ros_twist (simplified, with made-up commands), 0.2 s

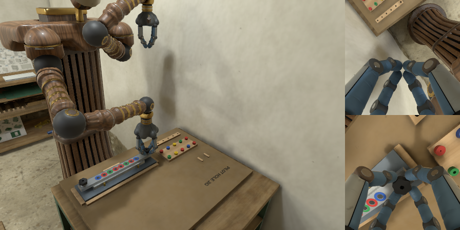R 496 -4 105, 0 0 -100, 99 -13 0, 34, tips 0 -28 178, 27 -7 178, 7 26 178, -26 8 178. L 289 252 622, 0 0 -100, 0 -100 0, 10, tips 0 14 179, 14 0 178, 0 -15 179, -14 0 178. Base. Camera 1169 -782 867, -49 74 -46, 82 57 4

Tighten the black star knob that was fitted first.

right_twist: {linear: {x: -0.002, y: 0.001, z: 0.052}, angular: {x: 0.00, y: 0.02, z: 0.14}}
right_gripper: {position: 0.038}
right_thumb: {thumb_x: 0.000, thumb_y: -0.024, thumb_z: -0.001}
right_index: {index_x: 0.025, index_y: 0.003, index_z: 0.000}
right_middle: {middle_x: -0.003, middle_y: 0.027, middle_z: 0.001}
right_ring: {ring_x: -0.028, ring_y: -0.005, ring_z: 0.001}
left_twist: {linear: {x: 0.001, y: 0.002, z: 0.000}, angular: {x: 0.00, y: 0.00, z: 0.00}}
left_gripper: {position: 0.010}
left_thumb: {thumb_x: 0.000, thumb_y: 0.000, thumb_z: 0.000}
left_index: {index_x: 0.000, index_y: 0.000, index_z: 0.000}
left_middle: {middle_x: 0.000, middle_y: 0.000, middle_z: 0.000}
left_ring: {ring_x: 0.000, ring_y: 0.000, ring_z: 0.000}
cmd_vel: {linear: {x: 0.000, y: 0.000}, angular: {z: 0.00}}
